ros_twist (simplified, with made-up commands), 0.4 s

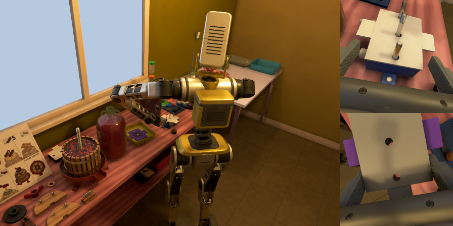R 506 -62 160, -18 40 -90, 91 41 0, 90. L 395 142 54, 61 -63 -48, -72 -70 0, 108. Base. Camera -1042 416 999, 84 -18 -52, -16 -98 7

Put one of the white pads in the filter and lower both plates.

right_twist: {linear: {x: 0.000, y: 0.000, z: 0.000}, angular: {x: 0.00, y: 0.00, z: 0.00}}
right_gripper: {position: 0.079}
left_twist: {linear: {x: -0.005, y: 0.006, z: 0.061}, angular: {x: 0.00, y: 0.01, z: 0.03}}
left_gripper: {position: 0.108}
cmd_vel: {linear: {x: 0.000, y: 0.000}, angular: {z: 0.000}}
